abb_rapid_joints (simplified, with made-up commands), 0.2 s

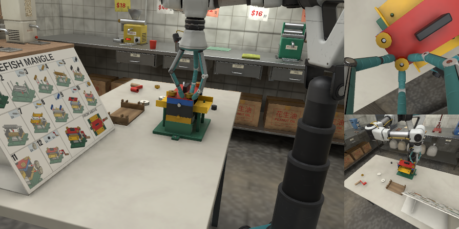R joints 79 42 -84 107 -98 91 73, 447 -108 148, -1 0 -100, -99 15 1, 28, tips 0 -21 199, 18 10 199, -16 10 200. Torso joints 455. Base. Camera 823 756 413, -33 -88 -34, -94 33 6
MoveAbsJ [79.3,42.5,-84.1,107.2,-98.1,91.3,73.1], v10, fine, tool0;
g_MoveTo 28.2;
Set_thumb [0.0,-21.5,199.0];
Set_index [18.5,9.7,199.1];
Set_middle [-16.2,10.2,199.5];
Set_torso [455.2];
Set_base [0.0,0.0,0.0];

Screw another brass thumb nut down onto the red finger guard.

MoveAbsJ [79.2,42.6,-84.0,107.5,-98.4,91.0,74.7], v10, fine, tool0;
g_MoveTo 20.5;
Set_thumb [0.0,-17.5,198.0];
Set_index [12.5,6.8,197.1];
Set_middle [-11.2,6.2,197.5];
Set_base [-0.1,0.0,0.0];
